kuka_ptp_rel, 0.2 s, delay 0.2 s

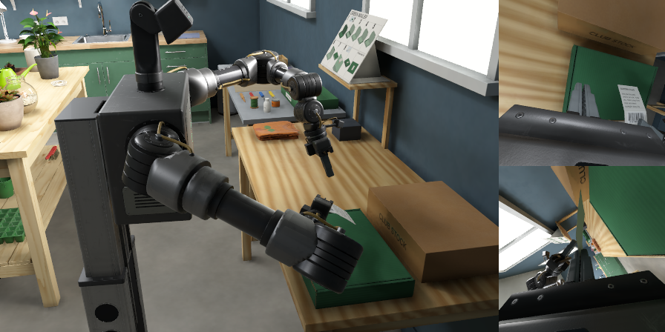R joints 71 32 -120 115 29 -17 -12, 491 22 1004, 42 89 -18, -34 -3 -94, 0. L joints 95 40 -97 113 -69 -12 -16, 554 211 1022, 32 -18 -93, 2 -98 20, 3. Torso joints 801. Base. Camera 194 -1120 1658, 7 91 -41, 100 -9 -2

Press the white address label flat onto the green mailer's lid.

R: PTP_REL {A1 -0.82, A2 -0.06, A3 0.10, A4 -2.04, A5 -0.19, A6 1.36, A7 1.10}
R: GRIP(0.0)
L: PTP_REL {A1 -0.98, A2 -2.17, A3 0.16, A4 -3.11, A5 0.46, A6 1.54, A7 -0.68}
L: GRIP(6.6)
